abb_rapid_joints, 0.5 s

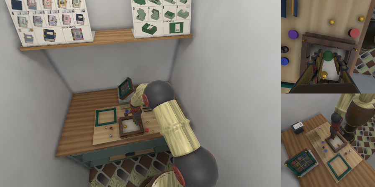R joints -30 31 29 88 0 32 90, 536 299 83, -1 0 -100, -86 -51 1, 30. Torso joints 338. Base. Camera 58 207 988, 67 8 -74, 12 -99 0
MoveAbsJ [-30.3,31.3,29.1,88.1,0.5,31.6,89.5], vmax, fine, tool0;
g_MoveTo 30.3;
Set_torso [338.2];
Set_base [0.0,0.0,0.0];

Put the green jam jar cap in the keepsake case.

MoveAbsJ [-30.3,32.8,29.7,87.4,0.6,30.3,89.4], vmax, fine, tool0;
g_MoveTo 25.0;
Set_base [0.1,0.0,0.0];
